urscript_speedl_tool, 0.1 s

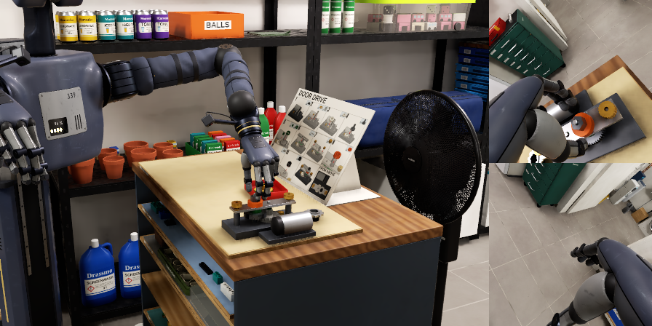R -373 284 910, 0 100 0, 82 0 -58, 96, tips 15 -12 123, 21 106 124, 4 106 125, -13 107 122, -28 104 102. L 28 475 1333, 0 100 0, -45 0 89, 50, tips 15 -14 124, 24 -79 125, 7 -79 125, -10 -40 64, -22 -39 59. Base. Camera 590, 0 29 96, 100 0 0

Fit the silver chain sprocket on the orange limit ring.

speedl(in_tool([0.000, 0.000, 0.000, 0.00, 0.00, 0.00]), a=5) # right
rq_move(0) # right
set_thumb([0.000, 0.000, 0.000]) # right
set_index([0.000, 0.000, 0.000]) # right
set_middle([0.000, 0.000, 0.000]) # right
set_ring([0.000, 0.000, 0.000]) # right
set_little([0.000, 0.000, 0.000]) # right
speedl(in_tool([-0.092, -0.008, -0.070, 0.00, 0.00, 0.00]), a=5) # left
rq_move(93) # left
set_thumb([-0.001, 0.029, 0.000]) # left
set_index([0.000, -0.029, 0.000]) # left
set_middle([0.000, -0.030, 0.000]) # left
set_ring([0.000, 0.000, 0.013]) # left
set_little([0.000, 0.000, 0.000]) # left
set_base([0.000, 0.000, 0.00])
